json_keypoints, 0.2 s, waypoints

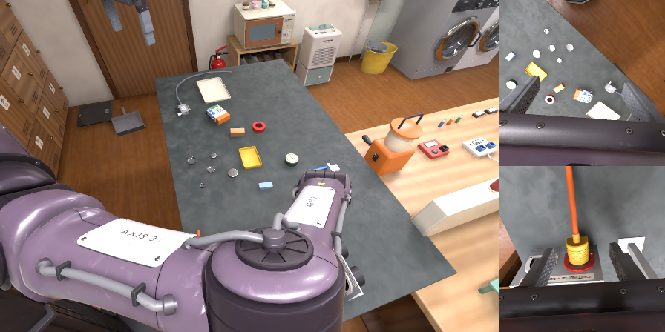R 423 -515 127, 10 -8 -99, 59 81 -1, 72. L 478 81 492, 0 0 -100, 0 100 0, 110. Base. Camera 112 -508 771, 53 34 -78, 57 -82 3
{"right": {"points": [410.7, -505.2, 245.6, 395.5, -552.2, 126.9, 449.8, -477.9, 126.2]}, "left": {"points": [477.8, 81.1, 611.7, 477.6, 146.4, 491.9, 477.6, 16.4, 491.6]}, "base": [0.0, 0.0, 0.000]}

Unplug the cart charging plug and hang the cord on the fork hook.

{"right": {"points": [412.7, -507.7, 239.7, 397.7, -554.6, 121.0, 452.7, -480.8, 120.6]}, "left": {"points": [477.3, 81.6, 611.9, 477.2, 146.7, 491.9, 477.2, 16.7, 491.8]}, "base": [0.0, 0.1, 0.000]}
